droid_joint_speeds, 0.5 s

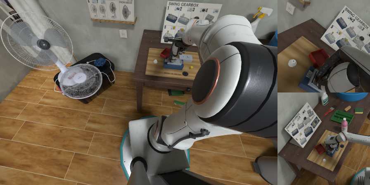R joints 25 -8 121 0 35 -23, 539 -184 812, 0 0 -100, 95 -30 0, 6, tips 21 52 177, 34 78 179, 9 80 178, -14 57 94, -30 55 84. Torso joints 257. Camera 7 145 1307, 50 -8 -86, -15 -99 0

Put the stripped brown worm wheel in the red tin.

[0.00, -0.02, -0.04, -0.04, 0.07, 0.00, 1.00, 0.000, 0.009, -0.003, 0.000, -0.007, -0.003, 0.000, -0.004, -0.002, 0.000, 0.000, -0.014, 0.002, 0.002, -0.012, 0.000]
